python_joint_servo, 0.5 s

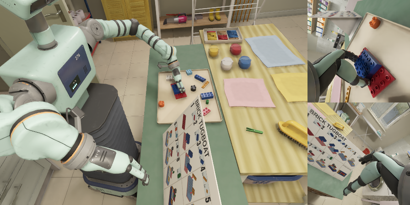R joints 17 129 -4 119 122 -55 49, 429 -361 352, -1 0 -100, 100 0 -1, 81, tips 13 -10 103, 18 89 104, 3 90 105. L joints 31 68 -44 103 91 -41 -33, 481 272 31, 28 6 -96, -39 92 -6, 62, tips 12 -5 104, 20 -80 106, 6 -79 105. Torso joints 260. Base. Camera 570 -483 748, -23 64 -74, 97 22 -11
right.servo_j([0.294, 2.252, -0.064, 2.073, 2.132, -0.952, 0.861])
right.gripper.move(0.081)
right.move_thumb(0.013, -0.010, 0.103)
right.move_index(0.018, 0.089, 0.104)
right.move_middle(0.003, 0.090, 0.105)
left.servo_j([0.550, 1.195, -0.768, 1.800, 1.591, -0.713, -0.570])
left.gripper.move(0.062)
left.move_thumb(0.012, -0.005, 0.104)
left.move_index(0.020, -0.080, 0.106)
left.move_middle(0.006, -0.079, 0.105)
torso.move(0.260)
base.move(0.000, 0.000, 0.000)

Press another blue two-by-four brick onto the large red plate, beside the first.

right.servo_j([0.289, 2.252, -0.060, 2.072, 2.132, -0.951, 0.861])
left.servo_j([0.710, 1.152, -0.818, 1.725, 1.790, -0.914, -0.469])
left.gripper.move(0.074)
left.move_thumb(0.013, 0.004, 0.104)
left.move_index(0.020, -0.085, 0.106)
left.move_middle(0.005, -0.082, 0.105)
